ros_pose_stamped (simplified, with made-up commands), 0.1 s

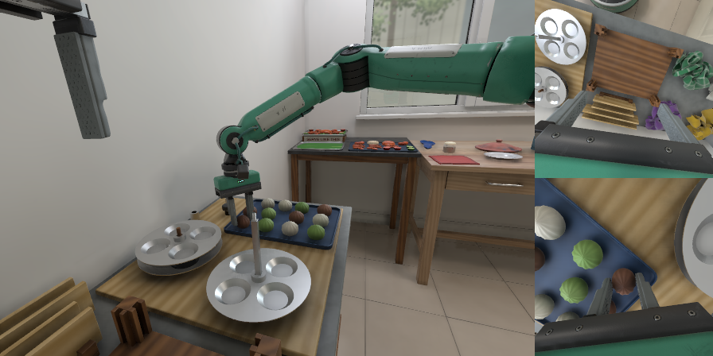R 690 -251 861, -7 6 -100, 72 70 0, 36. L 639 205 1152, 0 0 -100, 0 100 0, 110. Base. Camera 449 302 1164, 27 -91 -31, -96 -27 -5
right_pose: {position: {x: 0.6897, y: -0.2512, z: 0.8610}, orientation: {x: -0.388, y: -0.921, z: -0.016, w: 0.043}}
right_gripper: {position: 0.0363}
left_pose: {position: {x: 0.6386, y: 0.2049, z: 1.1517}, orientation: {x: 0.001, y: -1.000, z: 0.000, w: 0.001}}
left_gripper: {position: 0.1100}
base: {forward: 0.0000, left: 0.0000, turn_left: 0.000}

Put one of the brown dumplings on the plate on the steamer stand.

right_pose: {position: {x: 0.6896, y: -0.2521, z: 0.8709}, orientation: {x: -0.388, y: -0.920, z: -0.017, w: 0.042}}
right_gripper: {position: 0.0350}
left_pose: {position: {x: 0.6385, y: 0.2047, z: 1.1518}, orientation: {x: 0.001, y: -1.000, z: -0.001, w: 0.000}}
base: {forward: 0.0001, left: 0.0001, turn_left: 0.000}
